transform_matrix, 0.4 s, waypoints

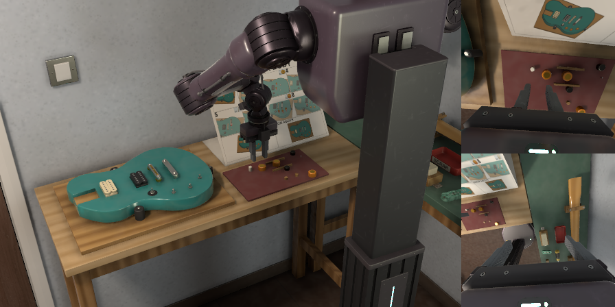R 378 -347 408, 0 0 -100, 0 -100 0, 110. L 426 98 79, 0 0 -100, 8 -100 0, 31. Base. Camera -990 733 1045, 80 -30 -52, -37 -93 -3
right matrix: 1.000 0.000 -0.002 0.378 0.000 -1.000 0.001 -0.347 -0.002 -0.001 -1.000 0.408; gripper: 0.110
left matrix: 0.997 0.083 0.003 0.426 0.083 -0.997 0.001 0.098 0.003 -0.001 -1.000 0.079; gripper: 0.031
base: 0.000 0.000 0.000

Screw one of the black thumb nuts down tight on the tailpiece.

right matrix: 1.000 0.000 -0.001 0.378 0.000 -1.000 0.001 -0.347 -0.001 -0.001 -1.000 0.408
left matrix: 0.997 0.083 0.003 0.408 0.083 -0.997 -0.001 0.007 0.003 0.001 -1.000 0.052
